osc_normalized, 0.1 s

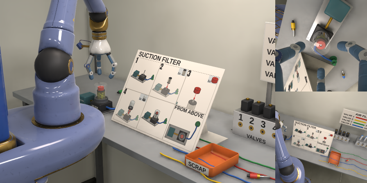R 437 278 977, -1 -1 -100, 100 -2 -1, 73, tips 0 -44 147, 39 22 147, -39 22 147. Base. Camera -554 -1049 1448, 64 71 -31, 74 -67 -1

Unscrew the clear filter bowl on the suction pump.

[0.000, 0.000, -0.029, -0.005, -0.002, -0.332, 0.23, 0.000, 0.000, 0.000, 0.000, 0.000, 0.000, 0.000, 0.000, 0.000, 0.000, 0.000, 0.000]
